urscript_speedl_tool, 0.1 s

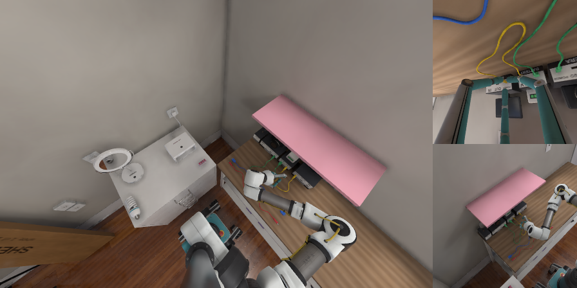R 408 928 240, 76 63 16, 18 -44 88, 18, tips 0 -11 199, 10 6 200, -21 12 200. Base. Camera 1759, 0 88 47, 100 0 0

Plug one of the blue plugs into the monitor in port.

speedl(in_tool([-0.059, -0.103, -0.015, 0.51, -0.22, 0.39]), a=5)
rq_move(229)
set_thumb([0.000, 0.000, 0.000])
set_index([0.000, 0.000, 0.000])
set_middle([0.000, 0.000, 0.000])
set_base([0.000, 0.000, 0.00])
